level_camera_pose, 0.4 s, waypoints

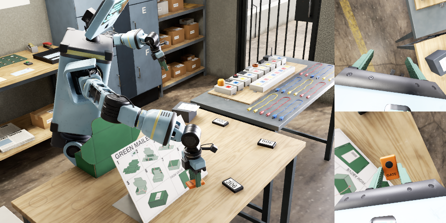R 65 898 1211, 5 100 3, 42 0 -91, 39. L -62 802 2327, 33 94 10, 32 -1 -95, 89. Base. Camera 1021, -2 44 90, 100 5 0
R516725553505600503542500409039 L484701832533594510532499405089 B500500500

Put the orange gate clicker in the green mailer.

R515687556506600503543501410034
